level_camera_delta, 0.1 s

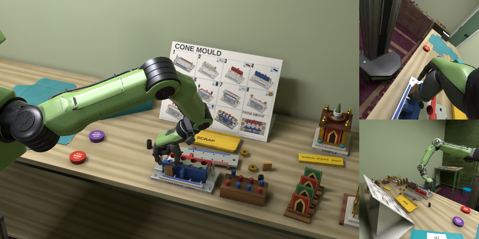R -32 1106 1332, 3 100 -2, -94 3 34, 21, tips 15 22 124, 16 71 125, 7 45 63, -10 44 56. Base. Camera 1180, 0 57 82, 100 -1 0

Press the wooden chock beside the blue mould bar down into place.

R487498506500499499499t500499500i499500500m500498507r500497506 B500500500
